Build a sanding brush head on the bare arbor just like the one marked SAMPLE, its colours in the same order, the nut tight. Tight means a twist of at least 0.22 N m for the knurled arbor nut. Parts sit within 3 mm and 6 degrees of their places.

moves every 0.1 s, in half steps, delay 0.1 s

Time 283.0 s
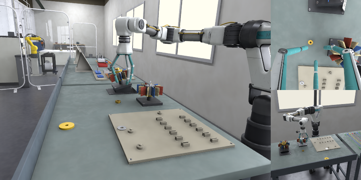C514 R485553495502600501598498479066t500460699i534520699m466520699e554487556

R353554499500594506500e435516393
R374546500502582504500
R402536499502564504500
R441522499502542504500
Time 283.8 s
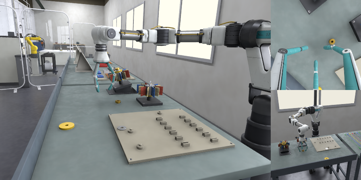C514 R457564495501600500567500426066t500460699i534520699m466520699e541490534

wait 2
B500500501
B502498509
B507494523
B512490539
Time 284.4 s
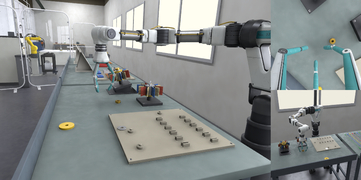C514 R456564493500600500568500427066t500460699i534520699m466520699e540490533

B516487553
B519485564
B521484570
B522484572
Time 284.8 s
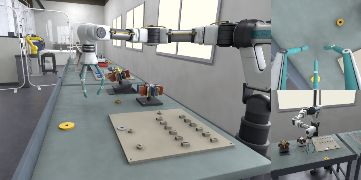C514 R445564466500600500578500437066t500460699i534520699m466520699e522491517

B521485570
B519486563
B515488552
B511491538
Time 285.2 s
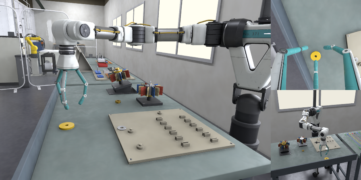C514 R436565426500600501589500454066t500460699i534520699m466520699e502490491

B506495521
hold
hold
hold
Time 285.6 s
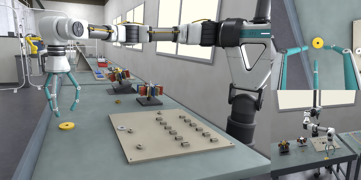C514 R435564411500600501592500461066t500460699i534520699m466520699e496490481

hold
hold
R500520522500502500500
R498542538498504501500
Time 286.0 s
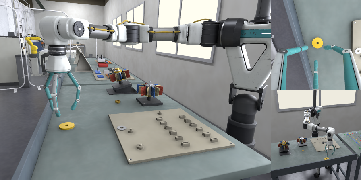C514 R435564411500600501592500461066t500460699i534520699m466520699e496490481

R497566540
R498574531498504501500
R502556514
R502532506500502500500
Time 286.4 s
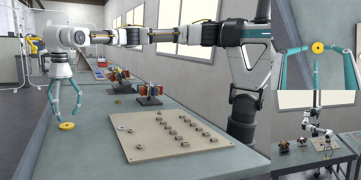C514 R434572416500600500591500459066t500460699i534520699m466520699e496494486

hold
hold
hold
hold
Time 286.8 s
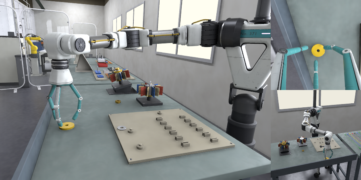C514 R434577417500600500591500458066t500460699i534520699m466520699e496496486

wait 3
R504496498
hold
hold
R504496500
hold
hold
R512510504
R520524502
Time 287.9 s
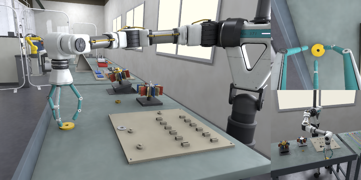C514 R434577416500600500591500458066t500460699i534520699m466520699e496496486

R521532504
R514532503
R509522501
hold
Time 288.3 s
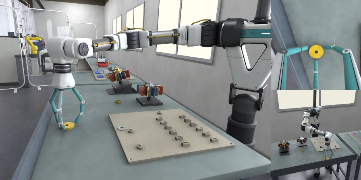C514 R436581417500600500591500458066t500460699i534520699m466520699e496497487

hold
hold
Rt500505500i496498500m504498500
hold
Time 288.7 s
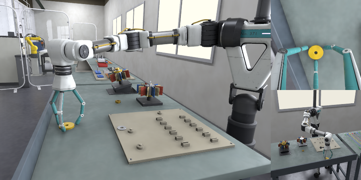C514 R436582417500600500591500458066t500460699i534519699m466519699e496498487

Rt500505500
Rt500505500i496498500m504498500
hold
Ri496498500m504498500
Rt500507499i492495499m508495499
Rt500522494i474485492m526484492
Rt500535488i459476483m542475483
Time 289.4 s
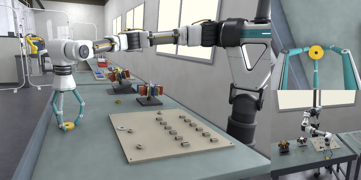C514 R436582417500600500591500458053t500468699i529517699m471517699e496498487

Rt500533489i461477484m541476483
R504490500t500528491i465479487m536478486
R504474500t500525493i468480489m533479488
R507448501502496499500t500523494i470481490m531480489e497476499
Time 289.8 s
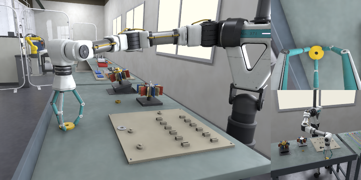C514 R437582417500600500591500458051t500470698i527517698m472518699e496498487

R514420503500492500500t500522494i471482490m530480490
R543406510500476500500t500521494i472483491m529481490
R584408519500450500500m528481490
R623416529500424500500i473484491m529481490
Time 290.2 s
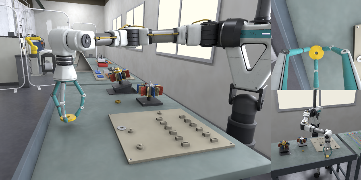C514 R439571417500600500593500464051t500470698i528517698m472517699e496494490

R651424534502406499500t500522494i472483490m530480489
R665430537502396499500
R671432537501390497500t500523494i470482490m531480489
R672434538501390497500e523478581
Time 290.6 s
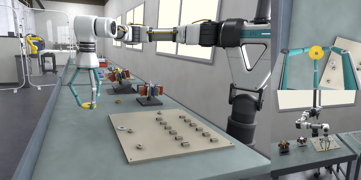C514 R461560422499600500599501511051t500470698i528517698m471517699e498490505

R671434537501392497500e523476575
R660438535501398497500
R644448533501408497500t500522494i471483490m530480489
R617456527501424497500
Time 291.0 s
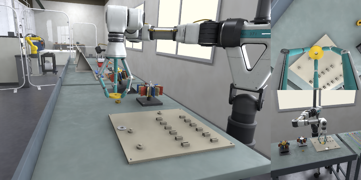C514 R486550427499600500578501562051t500470698i527517698m471517699e501487517

R593464520501442497500
R564476514501460497500
R538484508
R519492503
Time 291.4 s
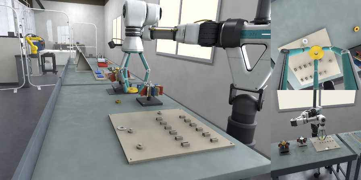C514 R499545431499600500556501583051t500470698i527517698m471517699e503485521

hold
R506496500502498499500
hold
hold
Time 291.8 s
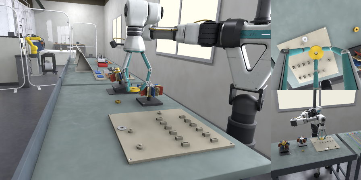C514 R501545431500600500553500585051t500470698i527517698m471517699e503485521

hold
R503498501 B499500497
B494500485
B486501469
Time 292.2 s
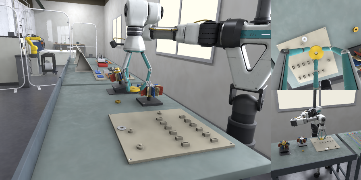C514 R501545432500600501554499584051t500470698i527517698m471517699e503485521

B479501453
R506494504498500501500 B474502441
B470502432
B468502428
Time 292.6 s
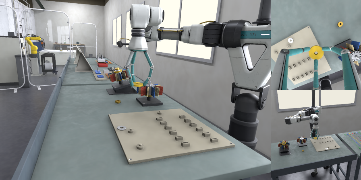C514 R505545458500600500565500576051t500470698i527517698m471517699e518485543

B468502429
B471502434
B475502444
R502498496 B481501457
